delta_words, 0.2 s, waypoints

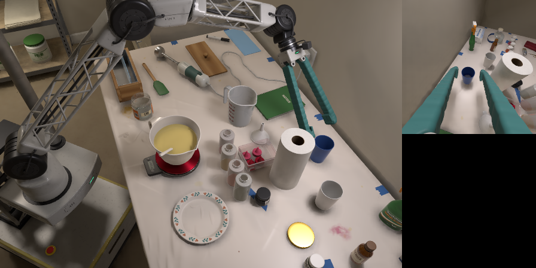R 443 885 772, 42 71 -57, -81 0 -59, 96. Camera 1041, 0 77 64, 100 0 0

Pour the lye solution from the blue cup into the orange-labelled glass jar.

R right 2 down 7 near 3
